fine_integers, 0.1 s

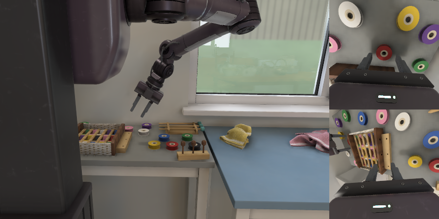R 447 -118 147, 1 50 -87, -1 -87 -50, 38. L 520 230 45, -1 0 -100, 100 -1 -1, 68. Camera -468 -228 411, 96 0 -27, 0 -100 1
44652,-11836,14738,-26170,214,-27,3785,51971,22986,4509,-22334,-22028,45,6831

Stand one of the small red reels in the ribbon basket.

44622,-11802,14754,-26169,212,-31,3785,51949,23032,4334,-22384,-22015,-23,6831
